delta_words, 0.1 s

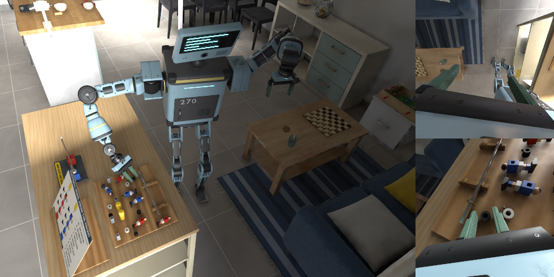R -318 1376 1024, 62 69 -38, -52 0 -86, 33. L 432 890 1236, 0 100 0, -97 0 -25, 110. Base. Camera 1403, 5 71 70, 100 -8 0

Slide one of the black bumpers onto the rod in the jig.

R right 0 close 33 L right 0 B500500500
